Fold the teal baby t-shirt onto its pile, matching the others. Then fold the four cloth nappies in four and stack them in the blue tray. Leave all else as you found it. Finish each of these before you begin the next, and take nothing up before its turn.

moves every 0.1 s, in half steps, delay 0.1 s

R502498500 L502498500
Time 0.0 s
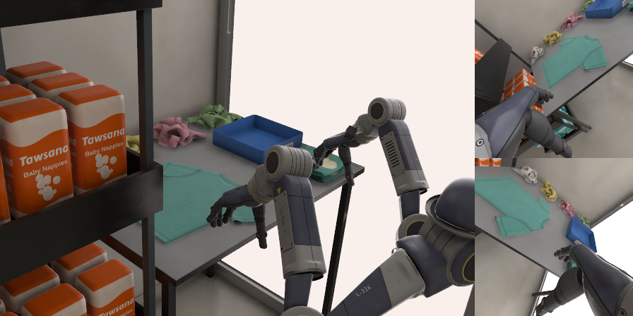C525 R571660563500600500429500571096t515488623i521606624m504606625r487607622l472604602e608661494 L510658488500600500570500429096t515512623i521394624m504394625r487393622l472396602e533653407

R502496500 L502494500
R504486500e500488500 L502484500e500488500
R504472500e500474500 L504472500e502474500
R504460498e500462500 L504460498e500462500
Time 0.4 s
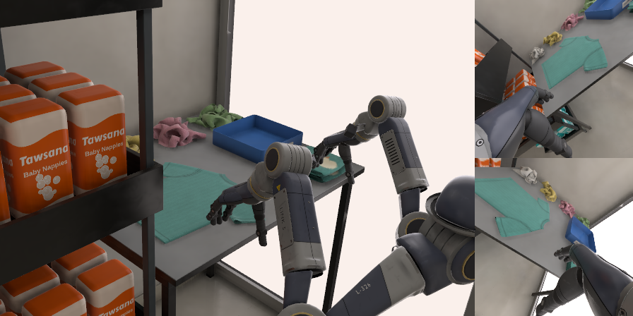C525 R571657563500600500429500571096t515488623i521606624m504606625r487607622l472604602e608659494 L510656488500600500570500429096t515512623i521394624m504394625r487393622l472396602e533652407

R502452498e498456502 L504452498e498456502
R502448500e496452504 L502448500e496452504
R502454500e498456502 L502454500e498456502
R502460500e500460500 L502458500e500460502
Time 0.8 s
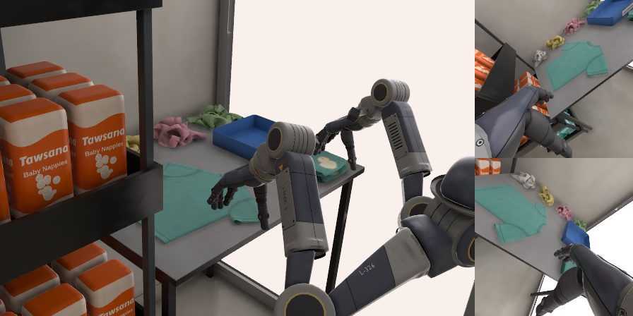C525 R571647563500600500429500571096t515488623i521606624m504606625r487607622l472604602e607650494 L510645488500600500571500429096t515512623i521394624m504394625r487393622l472396602e533643407

R502460500e500460500 L504458500e500460502
R504458500e500460500 L504458500e500460502
R504458500e500460500 L504458500e500460500
R504460500e500460500 L502458500e500460500
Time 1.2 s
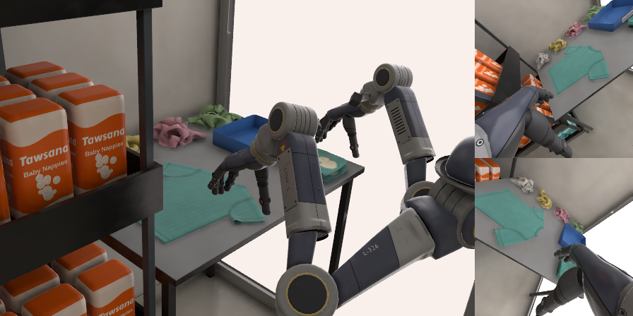C525 R571638563500600500429500571096t515488623i521606624m504606625r487607622l472604602e607641494 L510636488500600500570500429096t515512623i521394624m504394625r487393622l472396602e533634407

R502458500e500460502 L502458500e500460500
R502458500e500458502 L502458500e500460500
R504458500e500458500 L504458498e500460500
R504460498e500460500 L504458498e500460500
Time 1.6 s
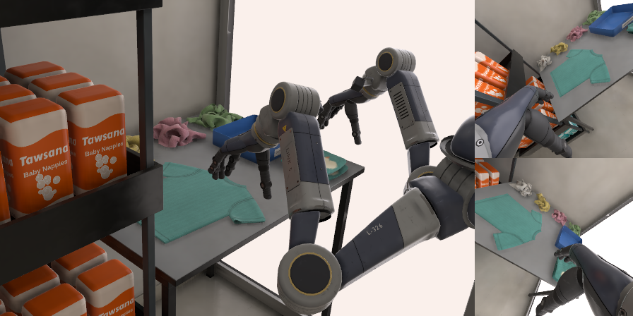C525 R571629563500600500429500571096t515488623i521606624m504606625r487607622l472604602e607632494 L510627488500600500570500429096t515512623i521394624m504394625r487393622l472396602e533624407

R504462498e502464500 L504462500e502464500
R502472500e506468499 L502470500e504468498
R502484500e504480498 L502484500e504482498
hold
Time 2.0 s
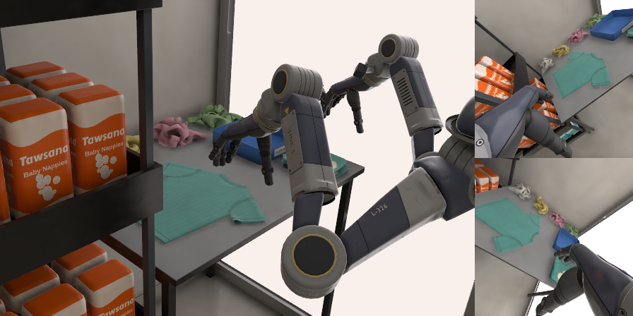C525 R571622563500600500429500571096t515488623i521606624m504606625r487607622l472604602e608624494 L510620488500600500570500429096t515512623i521394624m504394625r487393622l472396602e533616407

hold
hold
R504498500
hold
R514496519 L505494509
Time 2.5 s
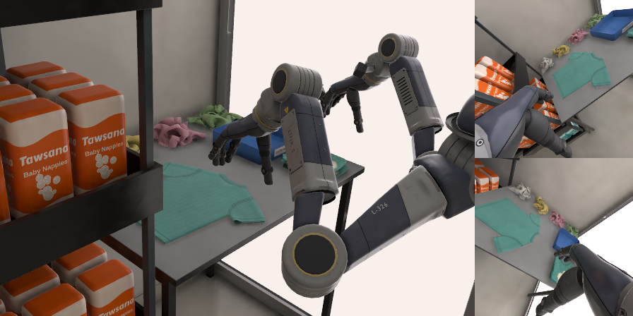C525 R571622563500600500429500571096t515488623i521606624m504606625r487607622l472604602e608623494 L510621488500600500570500429096t515512623i521394624m504394625r487393622l472396602e533616407

R531492549 L506488525500502500500
R541488568 L505482535500504500500
R545488575 L506480539500504502500
R545488573 L506482537
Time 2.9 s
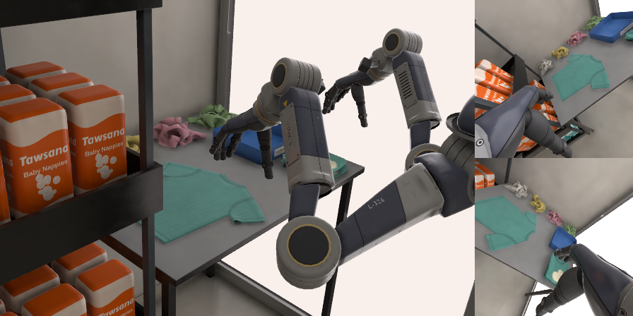C525 R576621572500600500429500571096t515488623i521606624m504606625r487607622l472604602e606621501 L511618492501600500569500428096t515512623i521394624m504394625r487393622l472396602e531614411

R545486571e490472559 L505482533500502500500
R545486571e492470560 L505482533500504500500
R545486573 L505482535
R543488573 L505484535502504500500
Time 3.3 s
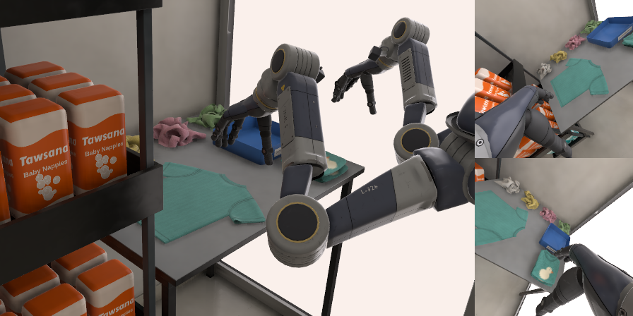C525 R585618588500600500429500571096t515488623i521606624m504606625r487607622l472604602e604615514 L511615500500600500568500426096t515512623i521394624m504394625r487393622l472396602e528609417

R543488573 L505482535
R545488571 L507482535500504500500
R545488571 L507482535
R545488573e516470562 L505482535500504502500
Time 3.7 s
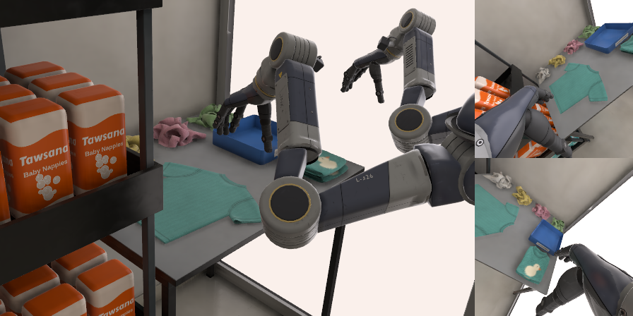C525 R594616604501600500429501571096t515488623i521606624m504606625r487607622l472604602e605610529 L511612508500600500566500425096t515512623i521394624m504394625r487393622l472396602e525606424

R543488571e518468560 L505482535
R533490551 L504488524
R516494522 L503494510
hold
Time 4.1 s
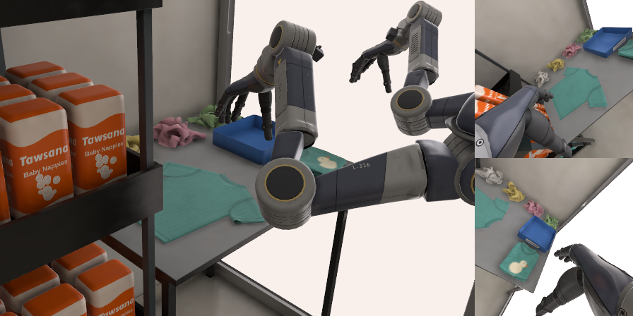C525 R602614619500600499429501571096t515488623i521606624m504606625r487607622l472604602e609604541 L512609515500600499564500423096t515512623i521394624m504394625r487393622l472396602e524602431

hold
hold
hold
R504500500
